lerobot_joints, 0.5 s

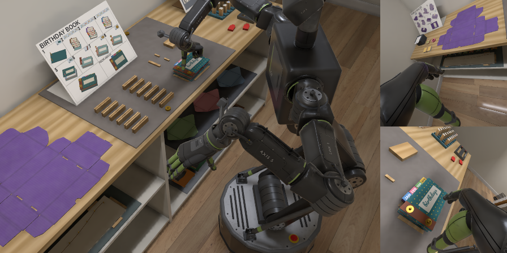R joints 105 52 -121 107 -90 107 -7, 389 -354 906, 0 0 -100, -53 -85 0, 96, tips 15 -12 123, 24 106 124, 6 106 125, -10 40 66, -22 39 60. L joints 88 88 -59 119 85 -83 31, 402 390 1098, 0 -1 -100, -100 0 0, 96, tips 15 12 123, 21 -106 124, 4 -106 125, -13 -107 122, -28 -104 102. Torso joints 397. Base. Camera 415 1070 1990, -1 -69 -73, -100 3 -2
{"right_j1.pos": 105.4, "right_j2.pos": 52.3, "right_j3.pos": -120.7, "right_j4.pos": 106.9, "right_j5.pos": -90.3, "right_j6.pos": 106.6, "right_j7.pos": -6.5, "right_grip.pos": 100, "right_thumb_x.pos": 15.0, "right_thumb_y.pos": -11.9, "right_thumb_z.pos": 123.1, "right_index_x.pos": 24.0, "right_index_y.pos": 106.0, "right_index_z.pos": 124.2, "right_middle_x.pos": 6.2, "right_middle_y.pos": 105.6, "right_middle_z.pos": 125.4, "right_ring_x.pos": -9.9, "right_ring_y.pos": 39.9, "right_ring_z.pos": 66.3, "right_little_x.pos": -21.6, "right_little_y.pos": 39.1, "right_little_z.pos": 59.8, "left_j1.pos": 88.4, "left_j2.pos": 88.3, "left_j3.pos": -59.5, "left_j4.pos": 118.8, "left_j5.pos": 85.2, "left_j6.pos": -83.3, "left_j7.pos": 30.9, "left_grip.pos": 100, "left_thumb_x.pos": 15.1, "left_thumb_y.pos": 12.0, "left_thumb_z.pos": 123.1, "left_index_x.pos": 21.1, "left_index_y.pos": -105.7, "left_index_z.pos": 124.2, "left_middle_x.pos": 4.0, "left_middle_y.pos": -106.2, "left_middle_z.pos": 125.3, "left_ring_x.pos": -12.5, "left_ring_y.pos": -106.9, "left_ring_z.pos": 121.5, "left_little_x.pos": -28.1, "left_little_y.pos": -104.4, "left_little_z.pos": 102.2, "t1.pos": 397.3, "forward.pos": 0.0, "left.pos": 0.0, "turn_left.pos": 0.0}

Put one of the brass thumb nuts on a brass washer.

{"right_j1.pos": 102.7, "right_j2.pos": 43.8, "right_j3.pos": -117.6, "right_j4.pos": 100.6, "right_j5.pos": -85.2, "right_j6.pos": 106.9, "right_j7.pos": -1.3, "right_grip.pos": 69, "right_thumb_x.pos": 15.2, "right_thumb_y.pos": 8.0, "right_thumb_z.pos": 124.3, "right_index_x.pos": 23.8, "right_index_y.pos": 84.5, "right_index_z.pos": 125.5, "right_middle_x.pos": 6.1, "right_middle_y.pos": 85.8, "right_middle_z.pos": 125.4, "right_ring_x.pos": -9.9, "right_ring_y.pos": 39.9, "right_ring_z.pos": 66.5, "right_little_x.pos": -21.4, "right_little_y.pos": 39.1, "right_little_z.pos": 59.9, "left_j1.pos": 88.4, "left_j2.pos": 88.3, "left_j3.pos": -59.5, "left_j4.pos": 118.8, "left_j5.pos": 85.2, "left_j6.pos": -83.3, "left_j7.pos": 30.8, "left_grip.pos": 100, "left_thumb_x.pos": 15.1, "left_thumb_y.pos": 12.0, "left_thumb_z.pos": 123.1, "left_index_x.pos": 21.1, "left_index_y.pos": -105.7, "left_index_z.pos": 124.2, "left_middle_x.pos": 4.0, "left_middle_y.pos": -106.2, "left_middle_z.pos": 125.3, "left_ring_x.pos": -12.5, "left_ring_y.pos": -106.9, "left_ring_z.pos": 121.5, "left_little_x.pos": -28.1, "left_little_y.pos": -104.4, "left_little_z.pos": 102.2, "t1.pos": 397.3, "forward.pos": 0.1, "left.pos": 0.1, "turn_left.pos": 0.0}
